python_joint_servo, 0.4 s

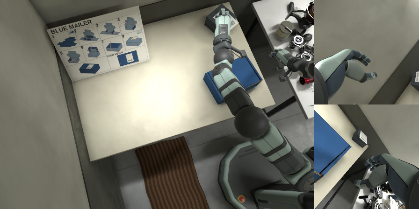R joints 121 -2 43 106 47 25 13, 534 -26 139, 14 0 -99, 99 1 14, 51, tips 13 8 104, 18 71 105, 3 71 106, -11 71 102. L joints 139 32 11 90 -24 13 -46, 693 235 377, 66 -24 -71, -66 26 -70, 33, tips 13 -17 104, 20 -62 105, 5 -62 105, -8 -34 55. Torso joints 759. Base. Camera 189 666 1291, 27 -8 -96, -32 -95 -1
right.servo_j([2.118, -0.027, 0.752, 1.849, 0.821, 0.436, 0.224])
right.gripper.move(0.051)
right.move_thumb(0.013, 0.008, 0.104)
right.move_index(0.018, 0.071, 0.105)
right.move_middle(0.003, 0.071, 0.106)
right.move_ring(-0.011, 0.071, 0.102)
left.servo_j([2.426, 0.567, 0.197, 1.564, -0.419, 0.234, -0.811])
left.gripper.move(0.033)
left.move_thumb(0.013, -0.017, 0.104)
left.move_index(0.020, -0.062, 0.105)
left.move_middle(0.005, -0.062, 0.105)
left.move_ring(-0.008, -0.034, 0.055)
torso.move(0.759)
base.move(0.000, 0.000, 0.000)

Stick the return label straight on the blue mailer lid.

right.servo_j([2.120, -0.029, 0.755, 1.854, 0.826, 0.437, 0.230])
right.gripper.move(0.052)
right.move_index(0.018, 0.072, 0.105)
right.move_ring(-0.011, 0.072, 0.102)
left.servo_j([2.432, 0.571, 0.194, 1.571, -0.421, 0.235, -0.815])
base.move(0.022, 0.006, -0.205)
